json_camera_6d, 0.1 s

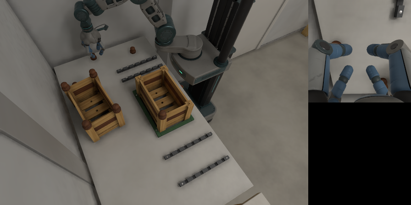R -348 -304 1175, 0 52 86, -30 82 -49, 47, tips 0 -33 157, 32 0 158, 0 33 158, -33 0 158. Base. Camera 979, 1 -51 -86
{"arm": {"position": [-0.348, -0.304, 1.175], "rotation": [0.954, 0.257, -0.156, -0.301, 0.817, -0.492], "gripper": 0.047, "thumb": [0.000, -0.033, 0.157], "index": [0.032, 0.000, 0.158], "middle": [0.000, 0.033, 0.158], "ring": [-0.033, 0.000, 0.158]}, "base": [0.000, 0.000, 0.000]}

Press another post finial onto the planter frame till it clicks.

{"arm": {"position": [-0.383, -0.326, 1.216], "rotation": [0.953, 0.264, -0.149, -0.303, 0.816, -0.493], "gripper": 0.047, "thumb": [0.000, -0.033, 0.157], "index": [0.032, 0.000, 0.158], "middle": [0.000, 0.033, 0.158], "ring": [-0.033, 0.000, 0.158]}, "base": [0.000, 0.000, 0.000]}
